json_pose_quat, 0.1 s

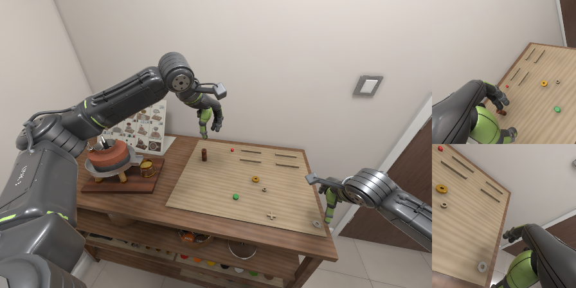R 569 -111 135, 0 -3 -100, 99 11 0, 96, tips 15 -9 124, 24 103 125, 6 103 125, -10 40 66, -21 39 59. L 515 276 329, -1 1 -100, -100 10 1, 40, tips 15 -19 125, 24 -74 125, 6 -74 125, -10 -40 66, -22 -39 59. Base. Head 28 36. Camera 98 37 621, 72 38 -58, 47 -89 0
{"right": {"position": [0.569, -0.111, 0.135], "rotation": [0.011, 0.667, 0.745, -0.013], "gripper": 0.096, "thumb": [0.015, -0.009, 0.124], "index": [0.024, 0.103, 0.125], "middle": [0.006, 0.103, 0.125], "ring": [-0.010, 0.040, 0.066], "little": [-0.021, 0.039, 0.059]}, "left": {"position": [0.515, 0.276, 0.329], "rotation": [0.001, -0.672, 0.741, 0.005], "gripper": 0.040, "thumb": [0.015, -0.019, 0.125], "index": [0.024, -0.074, 0.125], "middle": [0.006, -0.074, 0.125], "ring": [-0.010, -0.040, 0.066], "little": [-0.022, -0.039, 0.059]}, "base": [0.000, 0.000, 0.000], "head": [0.484, 0.621]}

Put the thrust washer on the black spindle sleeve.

{"right": {"position": [0.572, -0.108, 0.134], "rotation": [0.012, 0.667, 0.745, -0.015], "thumb": [0.015, -0.010, 0.124], "ring": [-0.010, 0.041, 0.066], "little": [-0.021, 0.040, 0.059]}, "left": {"position": [0.517, 0.280, 0.327], "rotation": [-0.001, -0.672, 0.741, 0.004], "thumb": [0.015, -0.019, 0.124], "little": [-0.021, -0.039, 0.059]}, "base": [0.000, 0.001, 0.001]}
